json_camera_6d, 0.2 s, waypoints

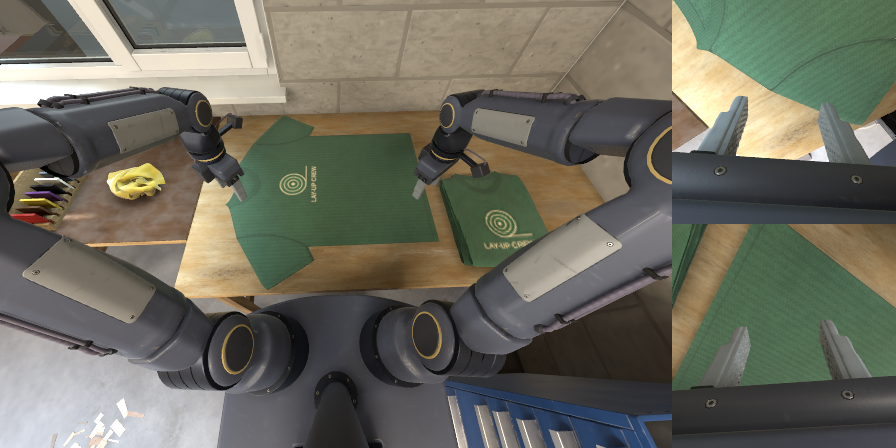R 237 -98 646, 0 49 87, -75 57 -32, 60. L -263 -89 621, 0 48 88, 81 52 -29, 60. Base. Head -2 61. Camera 1468, 0 -48 -87
{"right": {"position": [0.237, -0.098, 0.646], "rotation": [0.656, 0.660, -0.365, -0.754, 0.572, -0.322], "gripper": 0.060}, "left": {"position": [-0.263, -0.089, 0.621], "rotation": [0.591, -0.707, 0.388, 0.806, 0.516, -0.289], "gripper": 0.060}, "base": [0.000, 0.000, 0.000], "head": [-0.043, 1.063]}

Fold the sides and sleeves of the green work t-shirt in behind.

{"right": {"position": [0.249, -0.094, 0.667], "rotation": [0.761, 0.568, -0.314, -0.649, 0.663, -0.374], "gripper": 0.060}, "left": {"position": [-0.274, -0.083, 0.644], "rotation": [0.704, -0.622, 0.342, 0.710, 0.614, -0.344], "gripper": 0.060}, "base": [0.000, 0.000, 0.000], "head": [-0.043, 1.063]}
